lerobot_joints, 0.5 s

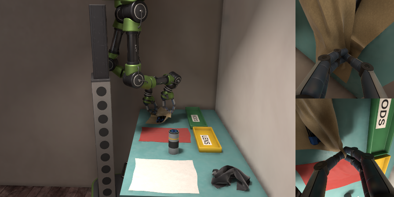R joints -28 -8 97 19 -109 46, 354 -62 902, 21 -6 -97, 94 -25 22, 0, tips 0 -7 146, 12 5 147, -12 4 148. L joints -23 -25 97 8 -86 27, 283 149 823, 41 4 -91, -91 -9 -41, 0, tips 0 1 144, 12 0 147, -12 -1 146. Torso joints 812. Base. Camera -136 -1674 1491, 19 94 -28, 98 -20 -1
{"right_j1.pos": -28.0, "right_j2.pos": -7.5, "right_j3.pos": 96.8, "right_j4.pos": 18.7, "right_j5.pos": -109.1, "right_j6.pos": 45.9, "right_grip.pos": 0, "right_thumb_x.pos": 0.0, "right_thumb_y.pos": -7.2, "right_thumb_z.pos": 146.3, "right_index_x.pos": 11.5, "right_index_y.pos": 4.9, "right_index_z.pos": 146.9, "right_middle_x.pos": -11.5, "right_middle_y.pos": 4.1, "right_middle_z.pos": 148.0, "left_j1.pos": -22.8, "left_j2.pos": -24.8, "left_j3.pos": 96.7, "left_j4.pos": 7.5, "left_j5.pos": -86.1, "left_j6.pos": 26.7, "left_grip.pos": 0, "left_thumb_x.pos": 0.0, "left_thumb_y.pos": 1.1, "left_thumb_z.pos": 144.4, "left_index_x.pos": 11.5, "left_index_y.pos": -0.4, "left_index_z.pos": 146.6, "left_middle_x.pos": -11.5, "left_middle_y.pos": -1.2, "left_middle_z.pos": 146.2, "t1.pos": 812.1, "forward.pos": 0.0, "left.pos": 0.0, "turn_left.pos": 0.0}

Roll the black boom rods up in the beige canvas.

{"right_j1.pos": -27.2, "right_j2.pos": -7.3, "right_j3.pos": 96.7, "right_j4.pos": 18.9, "right_j5.pos": -109.4, "right_j6.pos": 45.1, "right_grip.pos": 0, "right_thumb_x.pos": 0.0, "right_thumb_y.pos": 19.0, "right_thumb_z.pos": 131.1, "right_index_x.pos": 11.5, "right_index_y.pos": -13.7, "right_index_z.pos": 136.5, "right_middle_x.pos": -11.5, "right_middle_y.pos": -17.7, "right_middle_z.pos": 136.2, "left_j1.pos": -22.0, "left_j2.pos": -25.7, "left_j3.pos": 100.8, "left_j4.pos": 7.0, "left_j5.pos": -90.2, "left_j6.pos": 23.7, "left_grip.pos": 51, "left_thumb_x.pos": 0.0, "left_thumb_y.pos": 42.3, "left_thumb_z.pos": 146.1, "left_index_x.pos": 11.5, "left_index_y.pos": -44.5, "left_index_z.pos": 146.4, "left_middle_x.pos": -11.5, "left_middle_y.pos": -39.3, "left_middle_z.pos": 147.0, "t1.pos": 812.1, "forward.pos": 0.0, "left.pos": -0.2, "turn_left.pos": 0.0}
